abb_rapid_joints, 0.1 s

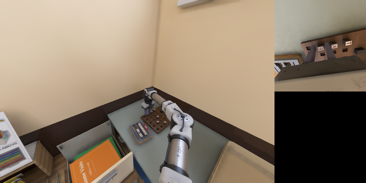R joints 14 91 -95 58 -87 86 -14, 884 166 841, 1 0 -100, 85 -53 1, 32. Torso joints 606. Base. Camera 255 32 1424, 82 30 -49, 35 -94 0
MoveAbsJ [14.4,90.5,-94.9,58.0,-87.3,85.9,-14.2], vmax, fine, tool0;
g_MoveTo 32.0;
Set_torso [606.4];
Set_base [0.0,0.0,0.0];

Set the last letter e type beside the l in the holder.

MoveAbsJ [14.4,90.4,-95.0,58.0,-87.4,85.7,-14.2], vmax, fine, tool0;
Set_base [0.1,0.0,0.0];
